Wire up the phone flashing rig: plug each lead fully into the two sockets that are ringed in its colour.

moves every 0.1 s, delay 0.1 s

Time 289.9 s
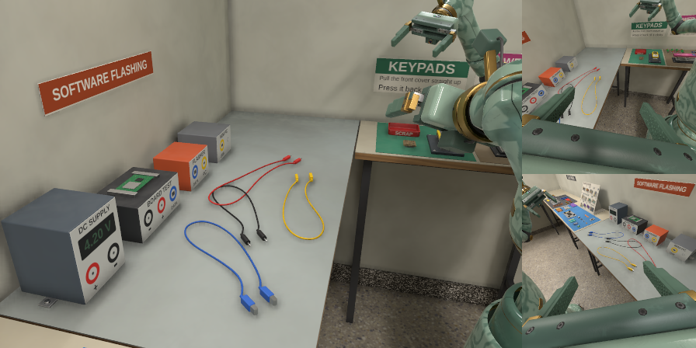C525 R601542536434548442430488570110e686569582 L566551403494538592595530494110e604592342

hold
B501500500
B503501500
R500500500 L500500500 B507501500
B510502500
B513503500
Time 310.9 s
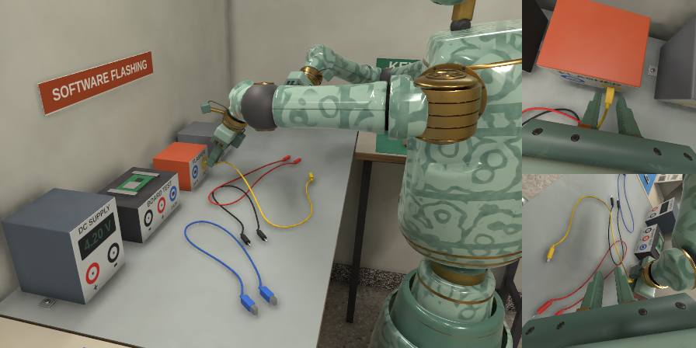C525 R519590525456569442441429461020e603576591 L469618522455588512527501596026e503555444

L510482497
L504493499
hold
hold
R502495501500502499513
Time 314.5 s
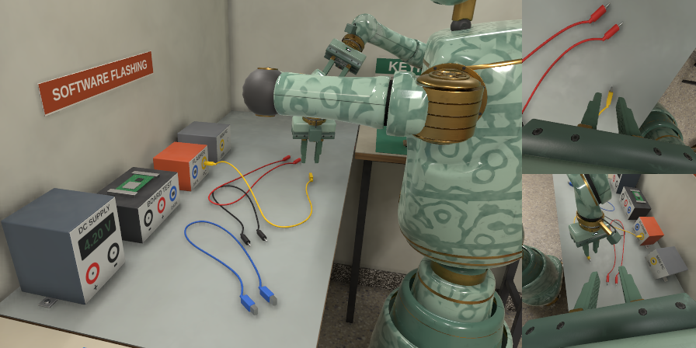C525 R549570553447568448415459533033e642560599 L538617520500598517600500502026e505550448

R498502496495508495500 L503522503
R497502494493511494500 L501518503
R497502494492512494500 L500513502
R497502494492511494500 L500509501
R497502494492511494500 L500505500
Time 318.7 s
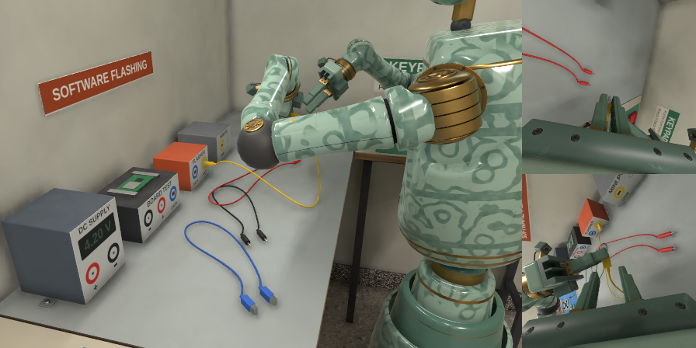C525 R533583538430562465532571563033e626581593 L523588539516569570532429563008e502570431

R487508493
R485510492501499501500
R487509493
R491507495
R495504497
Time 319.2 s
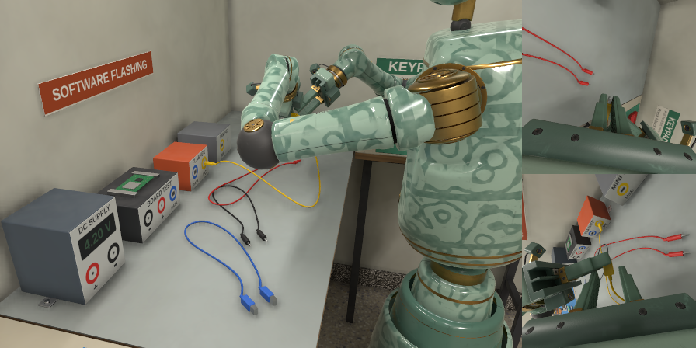C525 R527588535430562465530570565033e619585590 L523589539516569570532429563008e502570431

R498502499
R499501500
hold
R499501500500500500467
hold
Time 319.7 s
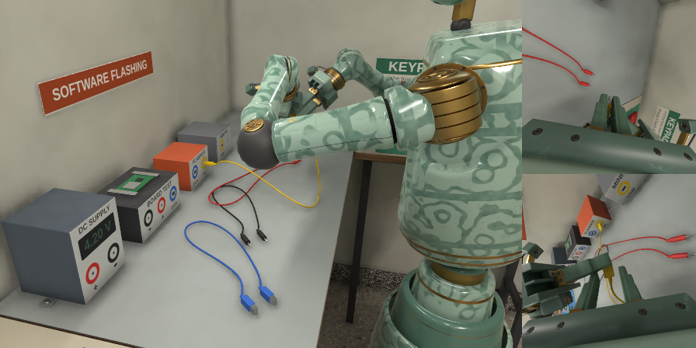C525 R526589534430562465529570565033e619586590 L522589538516569570532429563008e502570431

hold
hold
L501499500500500500513
hold
hold
hold
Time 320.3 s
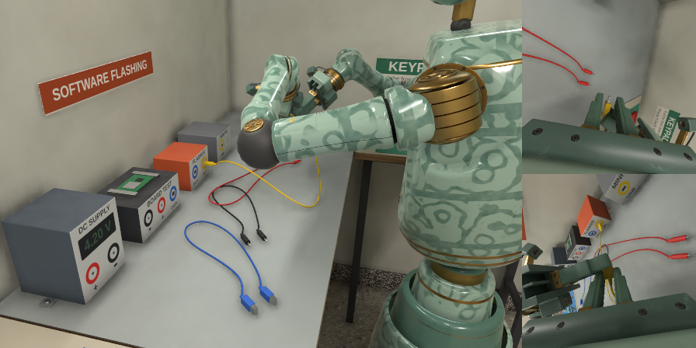C525 R525589534430562465529570565016e618586590 L523589539516569570532429563021e502570431

L500496496
L499491491
R498501502502500500500 L497485485
R493505507505499499500 L496480480
R485511512510499497500 L496477477
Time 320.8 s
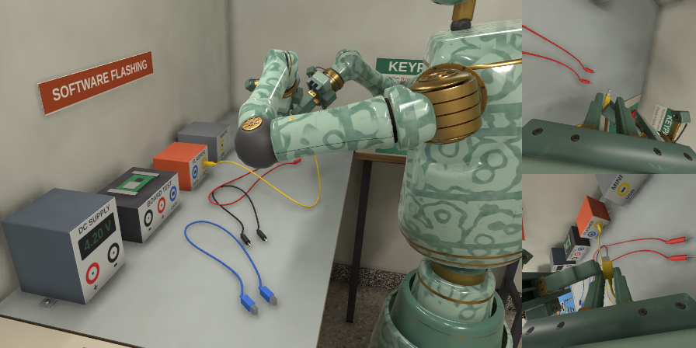C525 R525590535430563466529569566016e618586590 L522584534516569570532429563021e501568428

R476519516514499496500 L495476476
R471524517516498495500 L496481481
R469525517517497495500 L499490491
R469525518517497494500
R469525517517498494500
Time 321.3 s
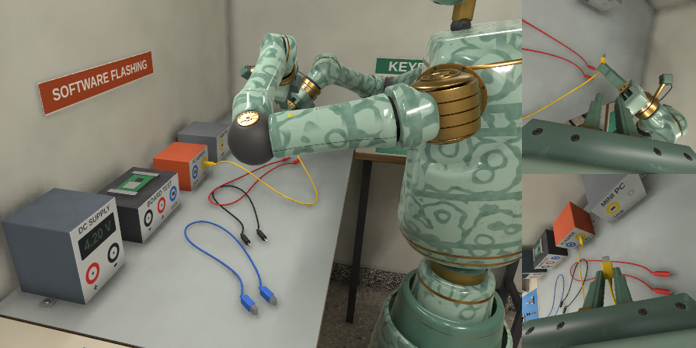C525 R511601544437575481531546583016e607582589 L520575525515569570532429563021e499563420

R469525516517497494500 L500500500
R469525515517496493500
R469524514516496492500e466480488
R469524514515496492500e464474486
R473521513514497493500e468476485
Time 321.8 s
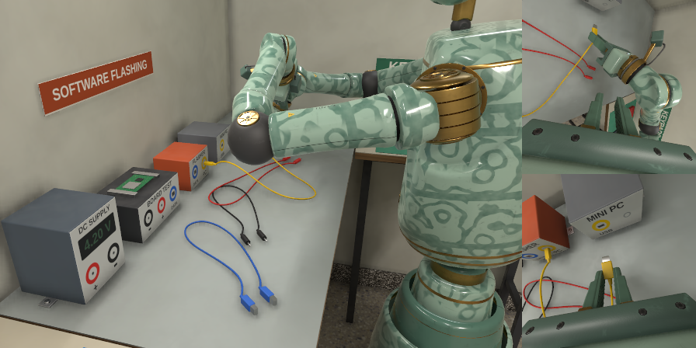C525 R494615553448586502529515595016e589576583 L520575525516570570532429563021e499563420

R479516509511497495500e474485485
R487510505507498496500
hold
R500500500
hold
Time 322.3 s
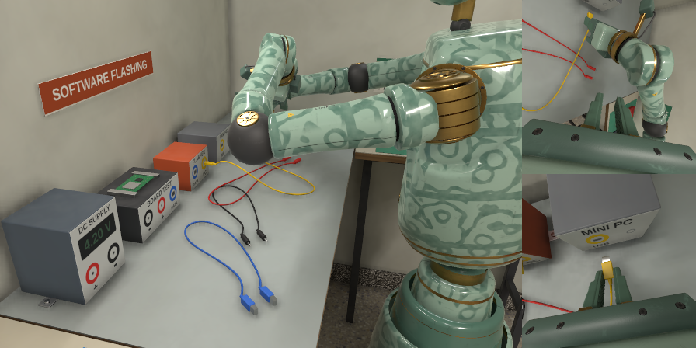C525 R486621556455588512526500597016e578569576 L520576525516570570532429563021e499563420

hold
R497499499
R493498499
R490496500
R488496500499499500500
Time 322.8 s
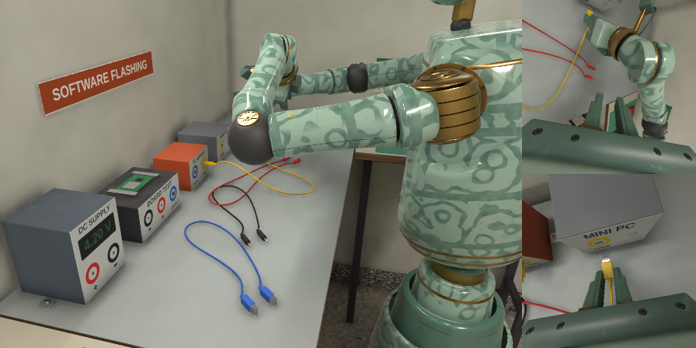C525 R484621556455588512526500597016e576569575 L520575525516570570532429563021e499563420

R489497500
R492497500
R494498500
R495499501
R496499501
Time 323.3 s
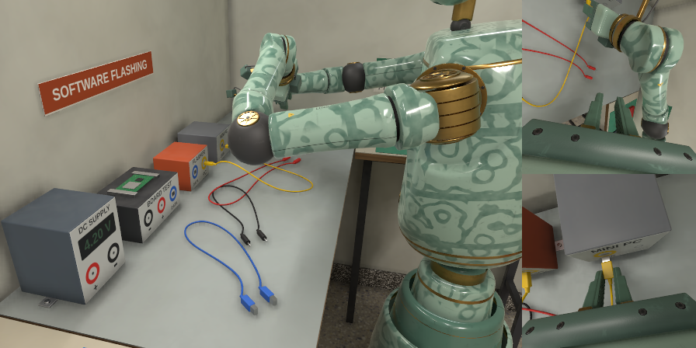C525 R479620557455589511525501597016e573568572 L520575525516570570532429563021e499563420

R496499501
R495499501500500501500
R494499502
R494500502501500502500
hold
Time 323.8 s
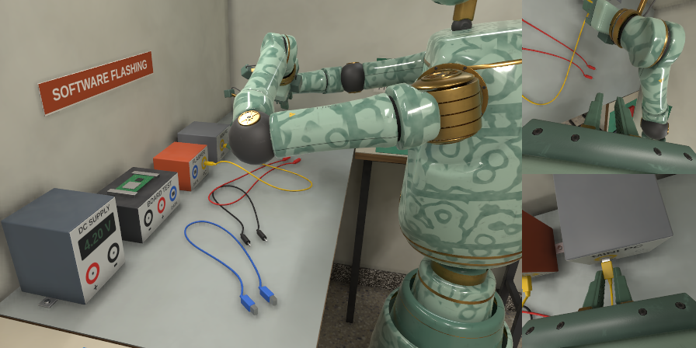C525 R477620557455589511525501597016e571568570 L520575525516570570532429563021e499563420

hold
R494500502
R491501502501500503500
R489502503
R488501503
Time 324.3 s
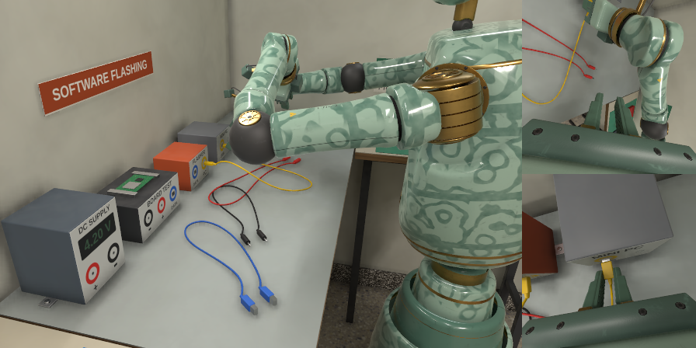C525 R477620557454588512526500597016e571568570 L521575525516569570532429563021e499563420

R487501504
R488501503
hold
R490501503
R493501502500499502500
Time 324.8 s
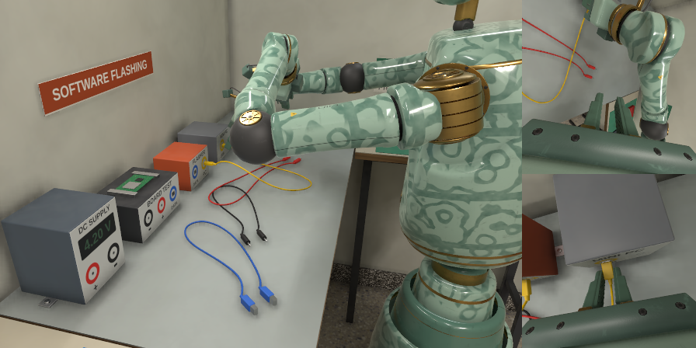C525 R476620557455588512526500597016e570568568 L521575525515570570532429563021e499563421

R497500501
R499500500500499501500
R501499499
hold
R501499499500500501500
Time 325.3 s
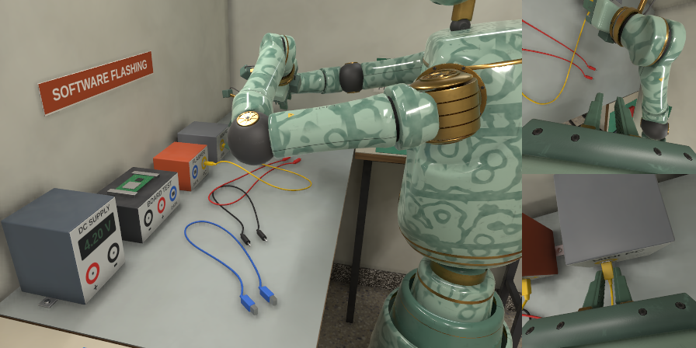C525 R476620558455589511525500597016e571567570 L519576525516569570532429563021e499563420

hold
hold
R500499499500500500514
hold
R503494499
R506488499500500501500
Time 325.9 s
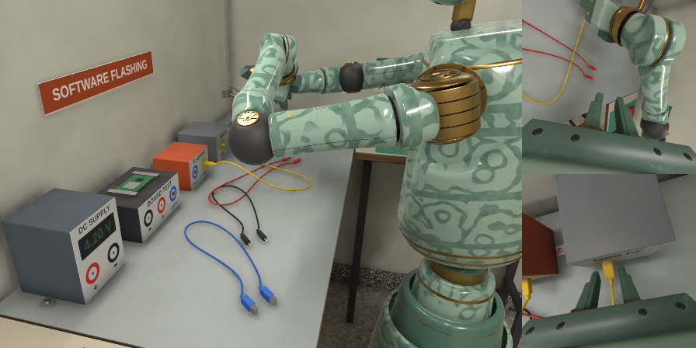C525 R476620557455589511525500597030e571567569 L520575525516569570532429563021e499563420

R511479498
R515474497
R516475499
R518480502
R526480507
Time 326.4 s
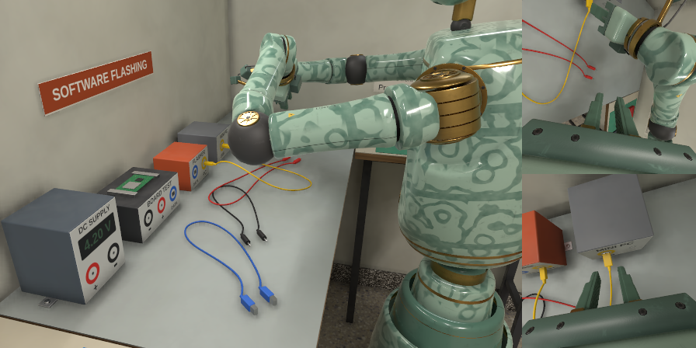C525 R483609557454588511525500597030e575563576 L520575525516569570532429563021e499563420

R535478511
R540476514
R540477514
R540478514
R539479515
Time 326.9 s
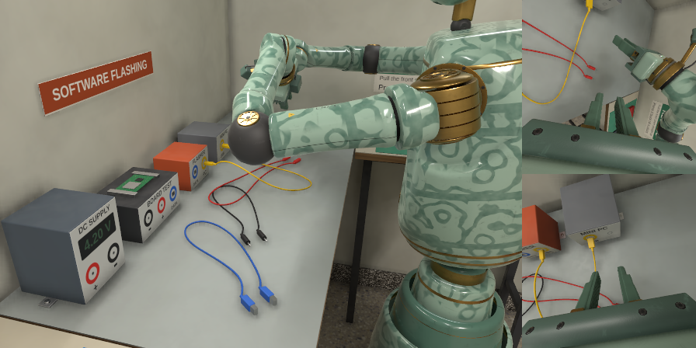C525 R501597563454588511525501597030e589557588 L520575525516569570532429563021e499563420

R533483512
R523488509
R512493504
R504498501501500500500
hold
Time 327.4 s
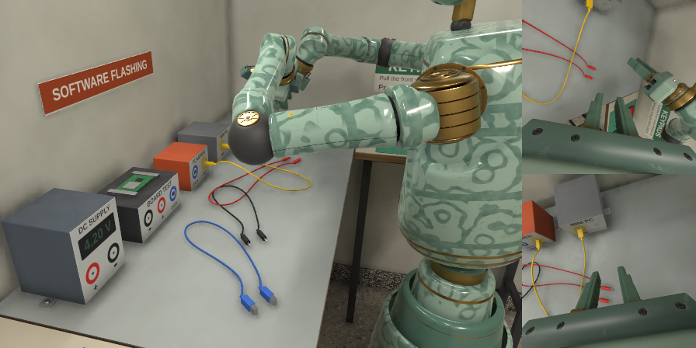C525 R514591567454588511525501597030e602553595 L520575525516569570532429563021e499563420

hold
B500501501
B499507511
B498519528
B497531545
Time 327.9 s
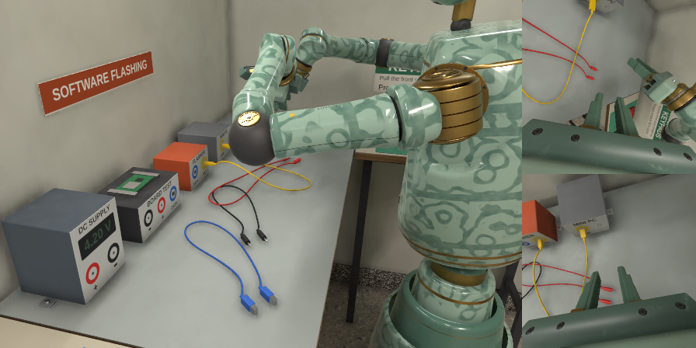C525 R511591564454588510523501597030e600553594 L518576522514570570531430564021e499563418

B495537555
B495537555
R502499501500500500500 B496531546
R502499502 B498519529
hold
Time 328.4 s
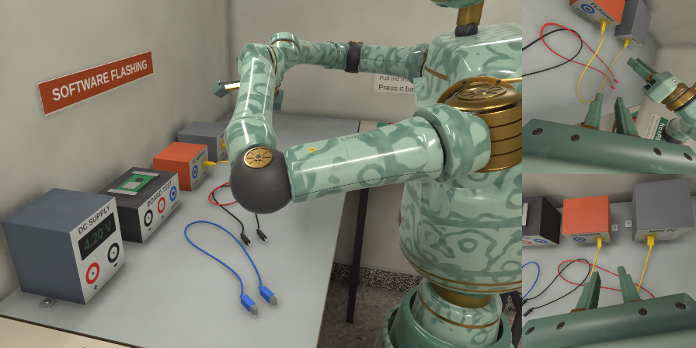C525 R488591524453588502505500600030e571553571 L503575484501569572519429568021e503563380

hold
hold
hold
hold
hold
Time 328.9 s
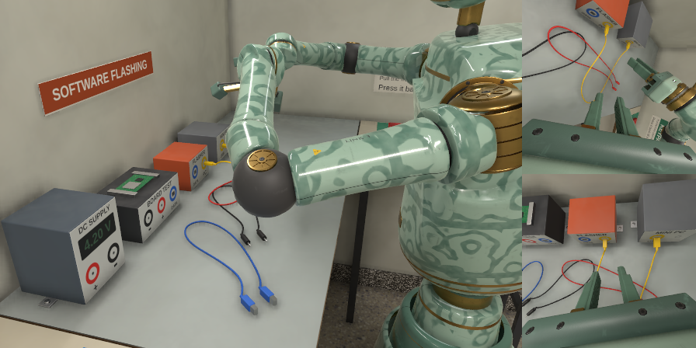C525 R488591523453588502504500600030e568553569 L502575483501569572518429568021e504563376

hold
hold
hold
L496504499498502503503
L491510498496503506500
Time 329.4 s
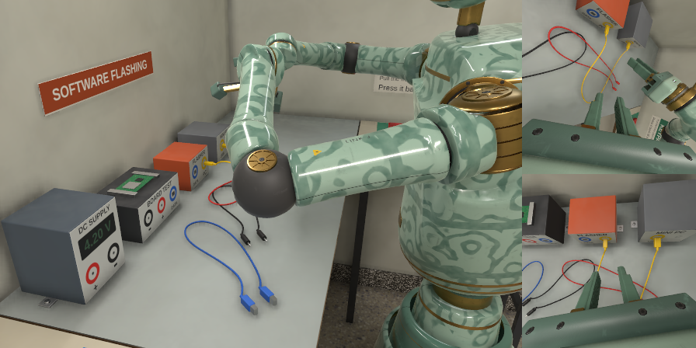C525 R488591523453588502504500600030e568553569 L502576483500570572519429568021e504563376

L485516497493505510500
L480521495491507512500
L478523495490508513500
L478523496489509513500
L479524496489509513500
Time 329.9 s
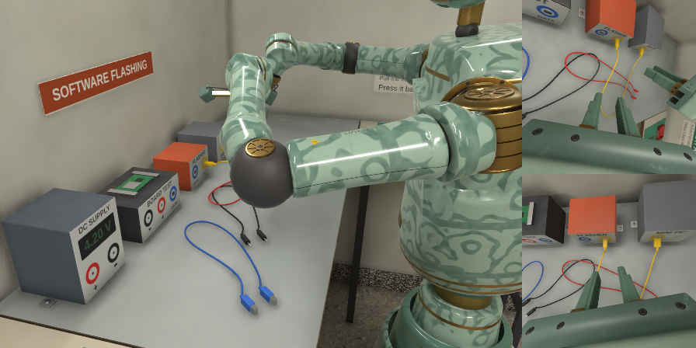C525 R488591523453588502504500600030e568553569 L493586481494579561540446574024e503560377

L479524495489509513500
L480523495489509512500
L480523496488509511500
L481524496488510511500
L482525497488510511500
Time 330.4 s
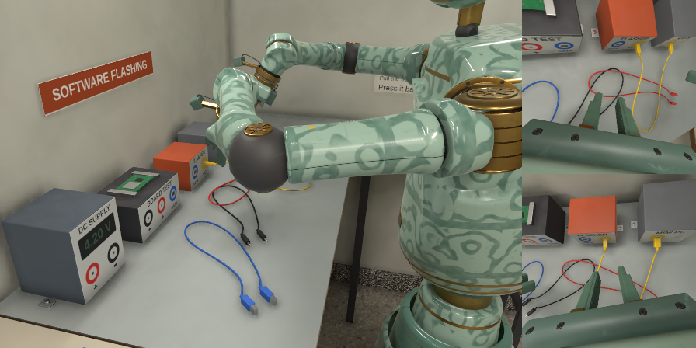C525 R488591523453588502504500600030e568553569 L482600479485588546563473573024e503556382

L483525497488510510500
L485525498488510509500
L489521499490508507500
L494515499493505505500
L498507499496503503500
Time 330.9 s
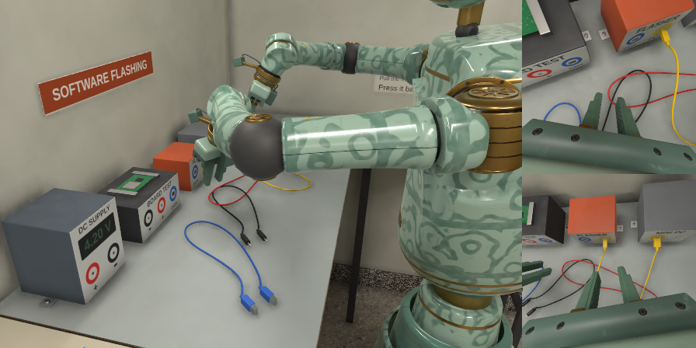C525 R488591523453588502504500600030e568553569 L474613479478592531577497563024e502555390

hold
hold
L500505503500500500492
L499512505
L498519507
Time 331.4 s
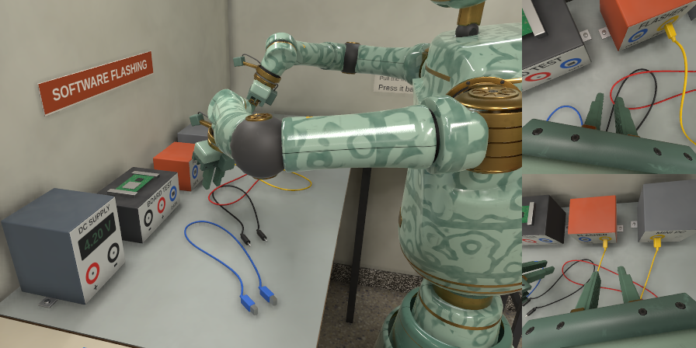C525 R488591523453588502504500600030e568553569 L473616479477593529579500562016e503556392

L497522507501499500500
L497521507
L496518505
L497513504500500500500
L498508502
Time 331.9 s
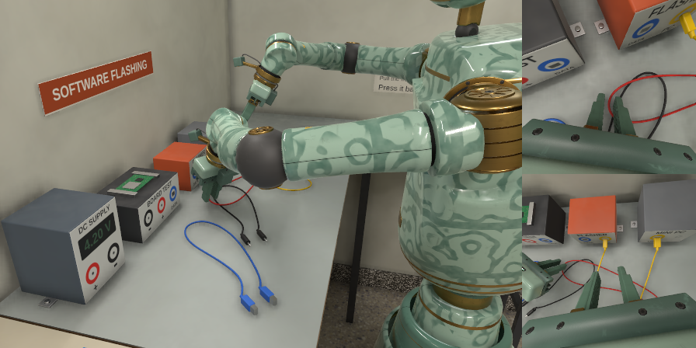C525 R488591523453588502504500600030e568553569 L472626483477593530578500562016e504562397

L499504501
L500502501500500500484
L501500501
L502499501
hold
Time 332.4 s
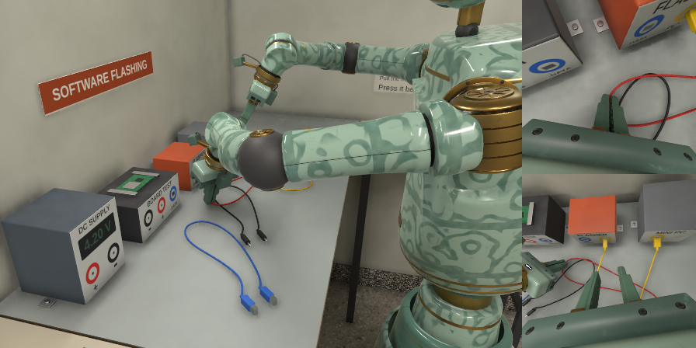C525 R488591523453588502504500600030e568553569 L471628484477593529578499563003e505564399

hold
L498495496500499500500
L496489491500498501500
L493482484500496501500
L492477477500494500500
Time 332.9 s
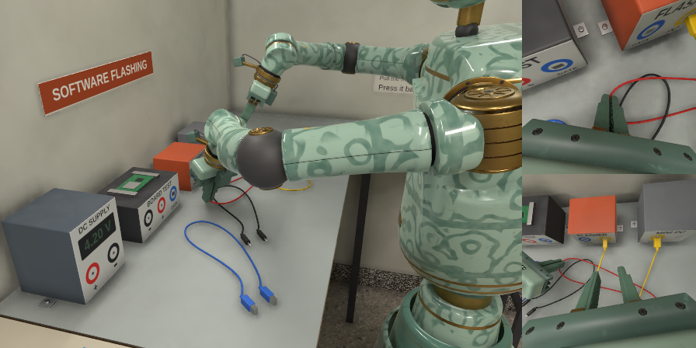C525 R488591523453588502504500600030e568553569 L470625481476593529577500564003e504563397

L494473471501491500500
L497471466502489502500
L501471464502488502500
L503470464502487502500
L503467466502487502500
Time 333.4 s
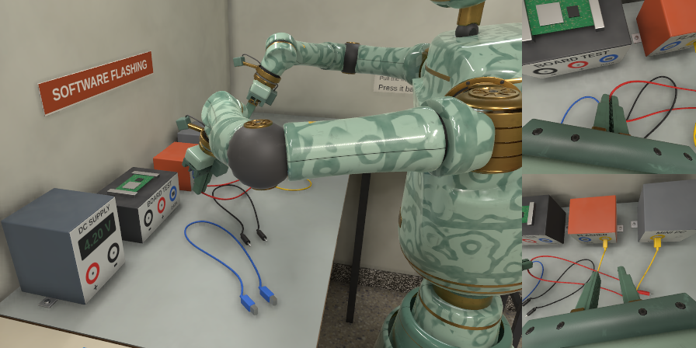C525 R488591523453588502504500600030e568553569 L468611464468591526564500577003e502555382

L503465468502488502500
L503463471502490502500
L504461475501491501500
L504458478501492501500
L503456481500492501500
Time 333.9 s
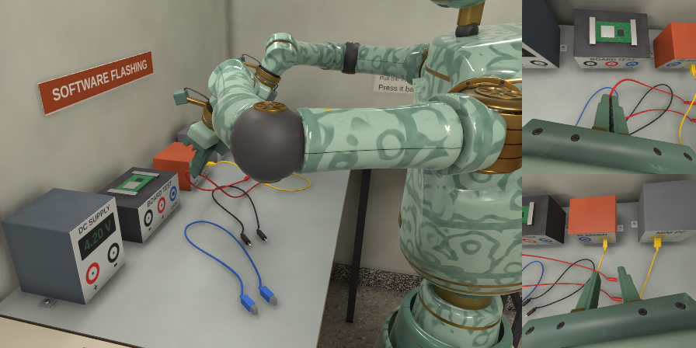C525 R488591523453588502504500600030e568553569 L469591449460589522547499588003e505545366

L504456485500493501500
L506454489500494500500
L507454492500495500500
L508454495500495500500
L510454499500495500500
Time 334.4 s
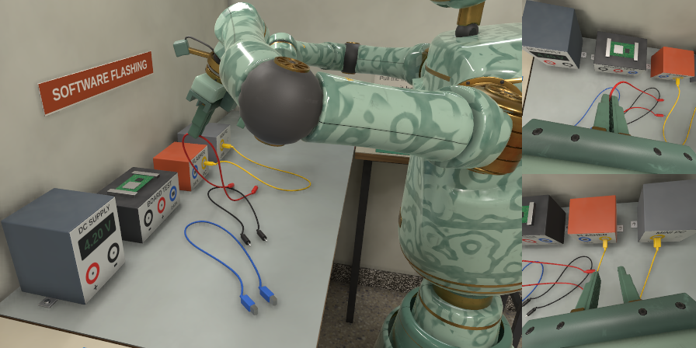C525 R488591523453588502504500600030e568553569 L471567442456588518537500593003e508531362

L512455502500496500500
L514455505500496500500
L514456507500497499500
L515456510500497499500
L516458511500497499500
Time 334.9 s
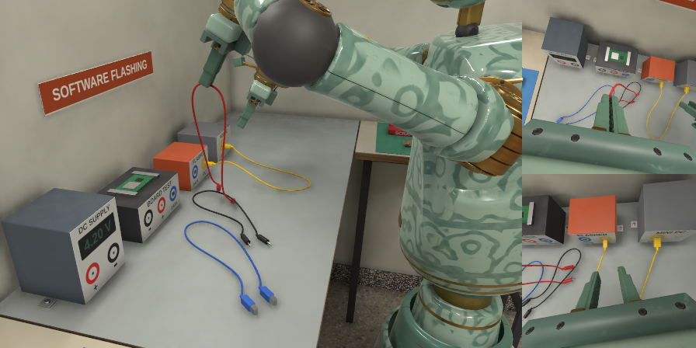C525 R488591523453588502504500600030e568553569 L478543444456589514530500595003e511516366

L515462511499497500500
L513467509500497500500
L510476507500498500500
L507483505500499500500
L503491502
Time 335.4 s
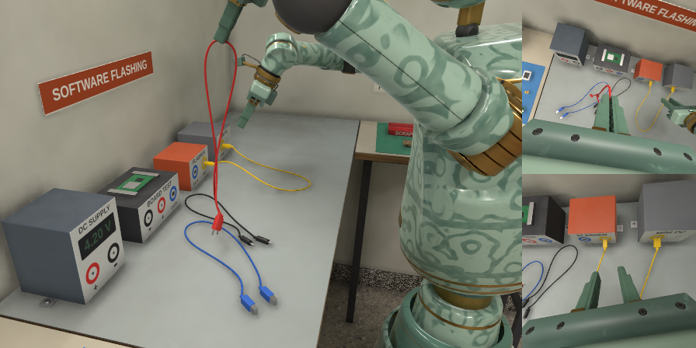C525 R488591523453588502504500600030e568553569 L484527449456589512526500597003e517503375

hold
L501500500
hold
L501499500
hold
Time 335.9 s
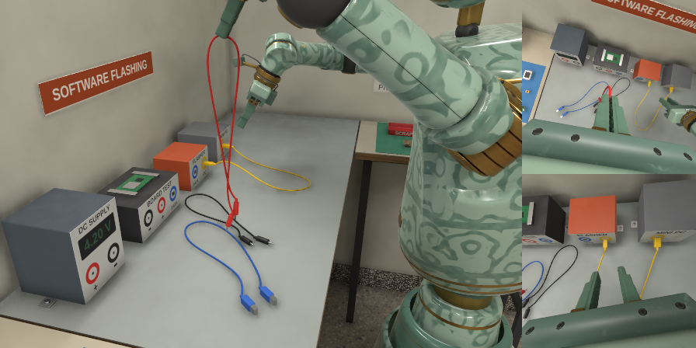C525 R488591523453588502504500600030e568553569 L485525450456589512525500597003e517502376

hold
hold
hold
hold
hold
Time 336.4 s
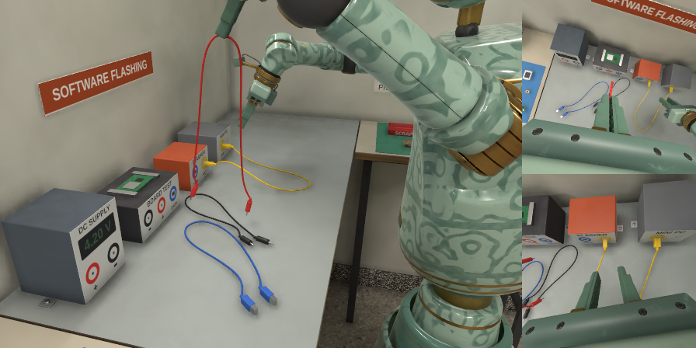C525 R488591523453588502504500600030e568553569 L485525450456589512526500597003e518502376

hold
hold
hold
hold
hold
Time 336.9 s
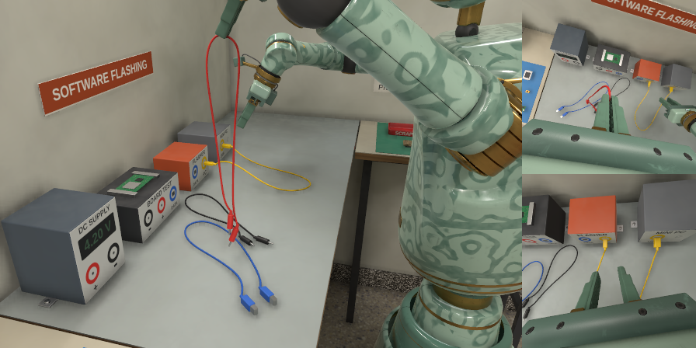C525 R488591523453588502504500600030e568553569 L485525450456589512526500597003e518502376

hold
hold
hold
hold
hold
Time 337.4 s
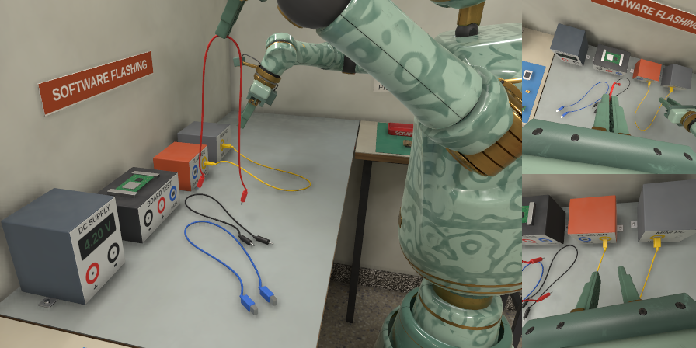C525 R488591523453588502504500600030e568553569 L485525450456589512526500597003e518502376

hold
hold
hold
hold
hold
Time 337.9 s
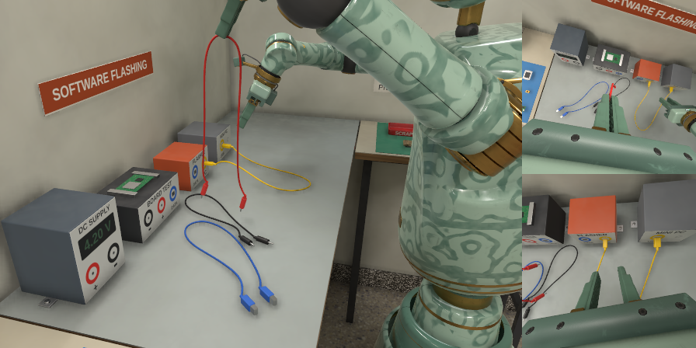C525 R488591523453588502504500600030e568553569 L485525450456589512526500597003e518502376

hold
hold
hold
hold
hold
